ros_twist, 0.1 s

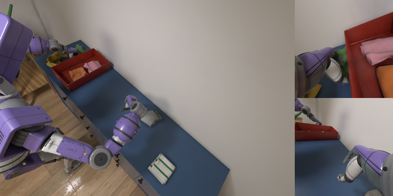R 527 -287 143, -15 28 -95, 74 67 8, 26, tips 15 18 124, 15 75 125, 6 43 74, -10 40 66. L 576 375 23, 7 -19 -98, -97 -24 -2, 25, tips 15 -19 125, 15 -75 125, 6 -44 74, -10 -40 66. Base. Camera 180 -614 1000, 49 26 -83, 67 -73 16

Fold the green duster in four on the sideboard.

right_twist: {linear: {x: 0.000, y: 0.000, z: 0.000}, angular: {x: 0.00, y: 0.00, z: 0.00}}
right_gripper: {position: 0.026}
right_thumb: {thumb_x: 0.000, thumb_y: 0.000, thumb_z: 0.000}
right_index: {index_x: 0.000, index_y: 0.000, index_z: 0.000}
right_middle: {middle_x: 0.000, middle_y: 0.000, middle_z: 0.000}
right_ring: {ring_x: 0.000, ring_y: 0.000, ring_z: 0.000}
left_twist: {linear: {x: -0.004, y: -0.006, z: -0.018}, angular: {x: 0.00, y: 0.00, z: 0.00}}
left_gripper: {position: 0.025}
left_thumb: {thumb_x: 0.000, thumb_y: 0.000, thumb_z: 0.000}
left_index: {index_x: 0.000, index_y: 0.000, index_z: 0.000}
left_middle: {middle_x: 0.000, middle_y: 0.000, middle_z: 0.000}
left_ring: {ring_x: 0.000, ring_y: 0.000, ring_z: 0.000}
cmd_vel: {linear: {x: 0.000, y: 0.000}, angular: {z: 0.00}}
